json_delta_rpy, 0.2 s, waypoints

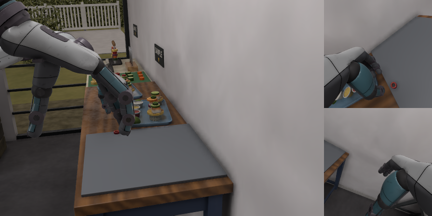R 582 -329 311, 1 0 -100, 100 0 1, 119, tips 21 -14 152, 30 130 154, 6 130 155. L 590 344 105, 0 1 -100, -100 0 0, 37, tips 21 -29 153, 33 -86 155, 9 -86 155. Camera 679 -805 496, 7 94 -33, 100 -9 -3

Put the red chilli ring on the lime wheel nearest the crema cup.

{"right": {"position": {"x": 0.1, "y": 0.2, "z": 0.2}, "thumb": {"thumb_x": -0.1, "thumb_y": 0.1, "thumb_z": 0.0}, "index": {"index_x": 0.0, "index_y": -0.1, "index_z": 0.0}, "middle": {"middle_x": 0.0, "middle_y": -0.1, "middle_z": 0.0}}, "left": {"position": {"x": -7.0, "y": -8.4, "z": -35.0}, "rotation": {"roll": -0.3, "pitch": 0.4, "yaw": -0.1}, "thumb": {"thumb_x": 0.1, "thumb_y": 0.2, "thumb_z": 0.0}, "index": {"index_x": 0.0, "index_y": -0.2, "index_z": 0.0}, "middle": {"middle_x": 0.0, "middle_y": 0.1, "middle_z": 0.0}}}
